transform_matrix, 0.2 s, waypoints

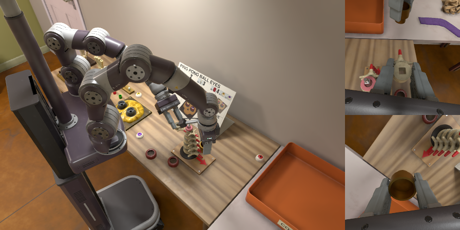R 380 -378 281, 0 0 -100, 39 92 0, 43. L 349 -216 277, 5 -81 -58, -100 -6 0, 32. Base. Camera -6 -872 1093, 32 63 -71, 87 -49 -5
right matrix: -0.920 0.392 -0.002 0.380 0.392 0.920 0.000 -0.378 0.001 -0.001 -1.000 0.281; gripper: 0.043
left matrix: 0.031 -0.998 0.046 0.349 -0.582 -0.055 -0.811 -0.216 0.813 -0.002 -0.583 0.277; gripper: 0.032
base: 0.000 0.000 0.000

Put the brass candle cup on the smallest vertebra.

right matrix: -0.921 0.389 -0.001 0.380 0.389 0.921 0.000 -0.379 0.001 0.000 -1.000 0.281; gripper: 0.038
left matrix: 0.040 -0.998 0.046 0.358 -0.589 -0.061 -0.806 -0.213 0.807 0.005 -0.591 0.275; gripper: 0.027
